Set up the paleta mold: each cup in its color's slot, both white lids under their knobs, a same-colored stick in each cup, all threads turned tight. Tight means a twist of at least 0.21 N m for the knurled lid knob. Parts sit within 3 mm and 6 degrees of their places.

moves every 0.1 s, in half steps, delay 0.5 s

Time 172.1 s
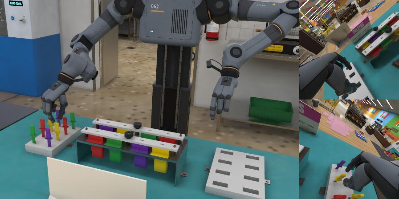C520 R415620520500600500431500427009t517529623i525564625m506544575r487540567e417571629 L573603506500600499535501594027t517483623i526424625m506457574r487460567e645516578

hold
hold
hold
hold
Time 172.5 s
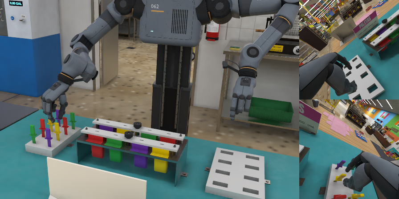C520 R415620520500600500431500427009t517529623i525564625m506544575r487540567e417571629 L584603507500600499532501595027t517483623i526424625m506457574r487460567e646508584

R502508496500498500500 L500500500
R501518492
R501526492500498500500
R502530496500498500500t500503500i500497500
R500528500t500505500i499495500
R500520500i499495500
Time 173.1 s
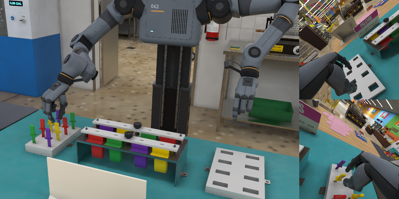C520 R415621520500600500432500427009t517529623i525564625m506544575r487540567e417571629 L584603507500600499531501595027t517483623i526424625m506457574r487460567e646508584

Rt500504500i499494500
R500502500t500504500i499494500
Rt500504500i499494499
Rt500502500i499495499
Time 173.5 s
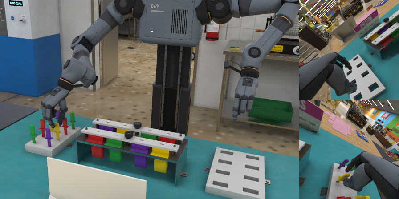C520 R415627518500600500432500426005t517531623i525562625m506544575r487540567e419572628 L584604506500600499531501595027t517483623i526424625m506457574r487460567e646508584

Rt501503499i500495498
Rt501507498i499492497m500500497r500500498
Rt501511496i499490495r500500497
Ri499490496m500500497r500500497
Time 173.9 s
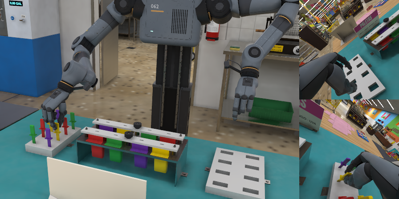C520 R415628518500600500432500426000t517535624i524556625m506544575r487540567e419573628 L584604507500600499531501595027t517483623i526424625m506457574r487460567e646508584

R501498502t502511497m500500497r500500497
R501484502t503510497m500500497r500500497e490492500
R500468500m500500497r500500497
R500448500
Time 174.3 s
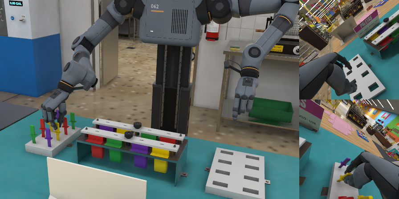C520 R415628518500600500432500426000t516536623i524554625m506544572r487540565e419573628 L584604507500600499531501595027t517483623i526424625m506457574r487460567e646508584

R502432499i499489496m500500497r500500497
R509416495
R521406491m500500497r500501498
R537404482e492482465
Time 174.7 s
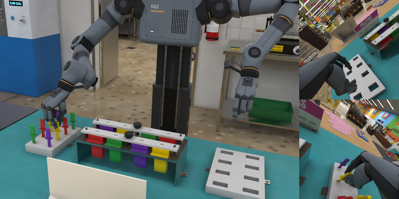C520 R415625519500600500432500426000t516536623i524554625m506544569r487540561e418572628 L584604507500600499531501595027t517483623i526424625m506457574r487460567e646508584

R557412474e499488449
R573428466m500501499r500501499e512496436
R586446460e524504426
R594462457500502500500e535506422
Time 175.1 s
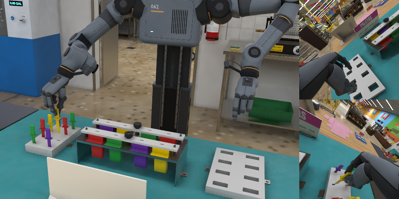C520 R418605517500600499432499426000t516536623i524554625m506544565r487541558e415568626 L584603507500600499531501595027t517483623i526424625m506457574r487460567e646508584

R598476456e542506422
R599486457e547504425
R601492456e551502427
R600496454e557500430
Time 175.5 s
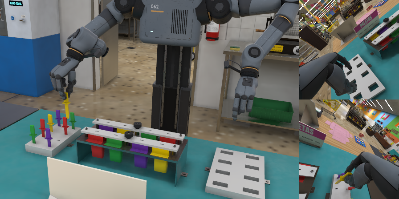C520 R435591510500600500432500426000t516536623i524554625m506545564r487542557e417567613 L584604507500600499531501595027t517483623i526424625m506457574r487460567e646508584

R600498454e561496432
R601498456e566492436
R603498455e569488439
R603498455499500498500e571482442
